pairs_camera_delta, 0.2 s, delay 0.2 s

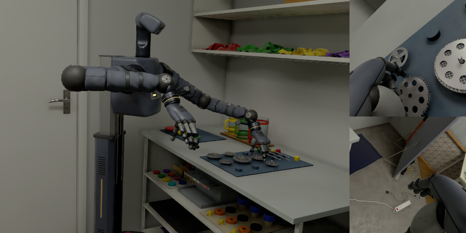R 33 89 1290, -6 98 19, 68 18 -71, 96, tips 15 -12 123, 21 106 124, 4 106 125, -13 107 122, -28 104 102. L 437 210 1916, -5 98 19, -46 -19 86, 63, tips 15 6 124, 15 -100 125, 6 -43 74, -10 -40 66, -22 -39 60. Base. Camera 565, 5 -98 -19

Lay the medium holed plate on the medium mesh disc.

R: position x=+0 y=+0 z=+0 | L: position x=+0 y=+1 z=+0 rotation rx=+0.0 ry=+0.0 rz=-0.1 grip=-8 thumb thumb_x=+0 thumb_y=-5 thumb_z=+0 index index_x=+0 index_y=+7 index_z=+0 middle middle_x=+0 middle_y=+0 middle_z=+0 little little_x=+0 little_y=+0 little_z=+0
